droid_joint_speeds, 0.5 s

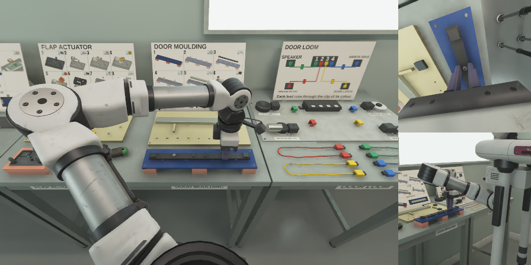R joints -51 111 88 123 71 81 -158, 628 -84 50, -1 0 -100, -100 5 1, 16. Torso joints 586. Base. Head 0 44. Camera 252 0 508, 72 0 -69, 0 -100 0

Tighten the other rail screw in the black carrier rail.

[0.00, -0.01, 0.00, -0.01, 0.00, 0.01, 0.05, 1.00, 0.000, 0.000, 0.000, 0.000, 0.00, 0.00]
